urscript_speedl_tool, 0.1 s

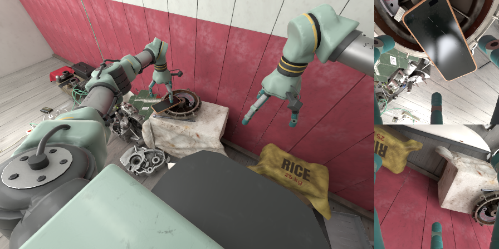R 254 362 350, 0 100 0, -83 0 56, 142, tips 0 -82 147, 71 41 147, -71 41 147. L -123 543 668, 0 100 0, 60 0 -80, 117, tips 0 67 147, 58 -33 147, -58 -33 147. Camera 1049, 0 77 64, 100 0 0

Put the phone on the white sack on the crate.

speedl(in_tool([0.000, 0.000, 0.000, 0.00, 0.00, 0.00]), a=5) # right
rq_move(0) # right
set_thumb([0.000, 0.000, 0.000]) # right
set_index([0.000, 0.000, 0.000]) # right
set_middle([0.000, 0.000, 0.000]) # right
speedl(in_tool([0.011, -0.002, 0.105, -0.01, 0.00, -0.04]), a=5) # left
rq_move(43) # left
set_thumb([0.000, 0.000, 0.000]) # left
set_index([0.000, 0.000, 0.000]) # left
set_middle([0.000, 0.000, 0.000]) # left
